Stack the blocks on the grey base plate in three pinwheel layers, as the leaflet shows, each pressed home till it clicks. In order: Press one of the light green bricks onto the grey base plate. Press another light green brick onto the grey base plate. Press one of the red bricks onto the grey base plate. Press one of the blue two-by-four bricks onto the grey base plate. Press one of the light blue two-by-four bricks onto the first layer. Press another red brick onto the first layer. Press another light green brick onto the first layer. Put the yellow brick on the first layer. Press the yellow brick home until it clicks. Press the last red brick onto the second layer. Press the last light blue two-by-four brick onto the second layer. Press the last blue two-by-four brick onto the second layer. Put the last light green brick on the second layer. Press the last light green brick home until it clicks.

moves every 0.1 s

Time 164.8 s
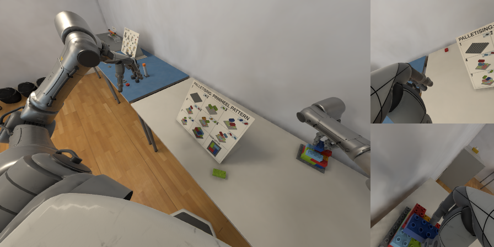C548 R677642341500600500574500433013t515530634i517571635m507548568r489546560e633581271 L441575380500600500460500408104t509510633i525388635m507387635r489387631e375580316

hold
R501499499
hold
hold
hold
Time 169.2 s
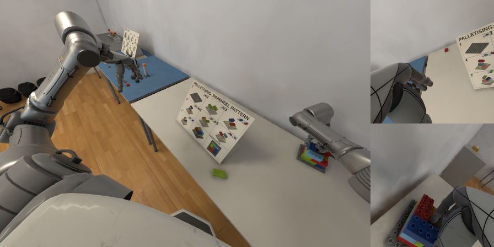C548 R675649343501600501574499433030t513518633i516583635m507546574r489545565e629585275 L441575381500600500460500408104t509510633i525388635m507387635r489387631e375580317

R487476495500493500500m500501505r500499505e515492484
R475478492501488500500r500499504e520495475
R464486489500483500500m499500502e519500472
R457495489500481501500
R454500489499480501500m500500501
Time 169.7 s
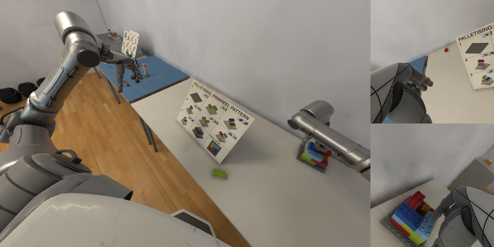C548 R661640339502600502587499451031t513518634i517583635m506547580r489544571e638583262 L441575381500600500460500408104t509510633i525388635m507387635r489387631e375580317

R454500489499480501500
R454501488499479501500
R454501488499479501500e507495489
R453501488499480501500e508488493
R453500489499480502500e505492496
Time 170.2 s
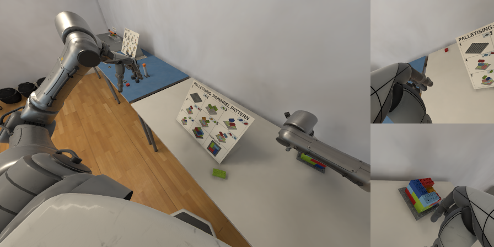C548 R638641334502600502599498485031t513518634i517583635m507547580r489544571e643583254 L441575381500600500460500408104t509510633i525388635m507387635r489387631e375580317

R454500489499480502500e502500496
R454500489499479501500e500503497
R453501488499479501500e498504500
R452501488499479501500e497504502
R452500489500480501500e496505504
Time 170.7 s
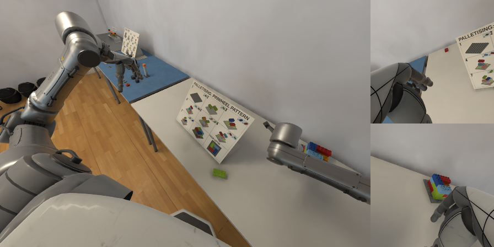C548 R614641328501600501598499521031t513518634i517583635m507547580r489544571e643584253 L441575381500600500460500408104t509510633i525388635m507387635r489387631e375580317

R452500489500480501500e495505507
R452500489499480501500
R451500489499479500500
R452500490500480500500
R452500490500480501500e489507515
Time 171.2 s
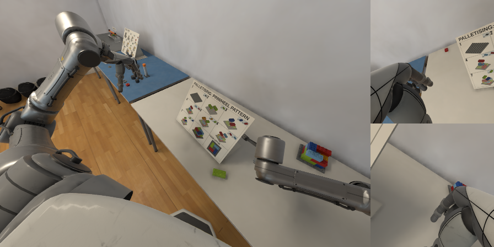C548 R589641323501600501584498554031t513518634i517583635m507547580r489544571e639588257 L441575381500600500460500408104t509510633i525388635m507387635r489387631e375580317

R452500489499480501500e489505517
R452500489499479501500e487506517
R452500489499480501500e485507518
R452500489500480501500e483506520
R454504489500480500500
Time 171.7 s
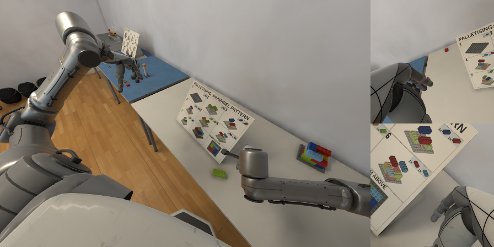C548 R564641318501600500560499580031t513518634i517583635m507547580r489544571e632592267 L442575381500600500460500408104t509510633i525388635m507387635r489387631e375580317

R457510490500480500500
R461519491500480501500
R467526491499481501500e489509506
R477526493499485501500e493507503
R486519496500490501500e496505500
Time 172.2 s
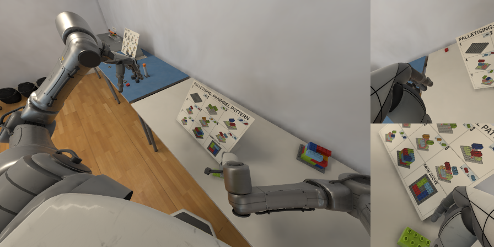C548 R546651314501600500530500595031t513518634i517583635m507547580r489544571e624597272 L442575381500600500460500408104t509510633i525388635m507387635r489387631e376580317

R494511498e499504498
hold
hold
hold
hold
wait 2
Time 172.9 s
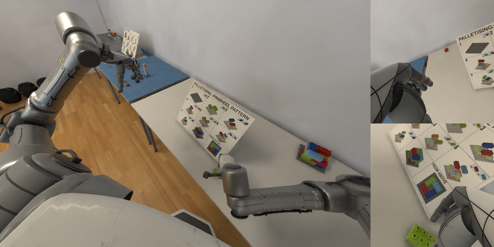C548 R544654314500600500526500596031t513518634i517583635m507547580r489544571e624598272 L442575381500600500460500408104t509510633i525388635m507387635r489387631e375580317

R501500499
hold
R501499499
hold
R500500499t500502500
R499504499t501504500i500496500
R498508500t500509499i500492500m500500499r500500499
R498512500500501500500t500501500i499500500m499500500r500499500
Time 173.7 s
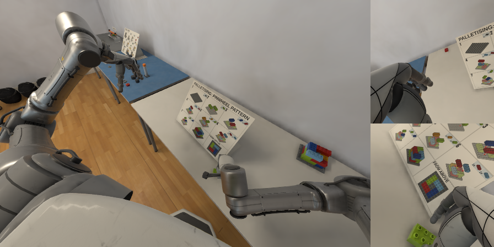C548 R544656314501600500527500596023t514524634i517578635m507547580r489544571e623599272 L442575381500600500460500408104t509510633i525388635m507387635r489387631e375580317

R498515499t500499500i499500500
R499513499t500498500m500500501r500500501
R500509499i500499500e500502499
R501504499e501500500
Re501499500
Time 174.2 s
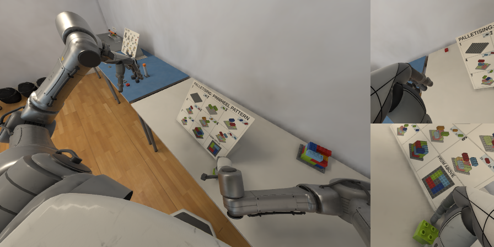C548 R543661315501600500527500596025t514522634i516580635m507547580r489544572e622601271 L442575381500600500460500408104t509510633i525388635m507387635r489387631e375580317

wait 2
Rt500501500i500499500
Rt501504500i500496500
Rt501508500i500492500
Rt502510500i500490500
Rt501510500i500489500
